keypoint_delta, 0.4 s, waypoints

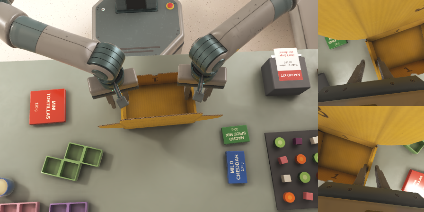R -121 848 248, -1 100 -9, -97 -3 -25, 31. L 124 847 269, 2 100 -8, -100 3 8, 47. Base. Camera 899, 1 96 27, 100 -1 0

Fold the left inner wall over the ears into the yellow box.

R490498509506502487485484440 L501498511514504484513485445 B500500500
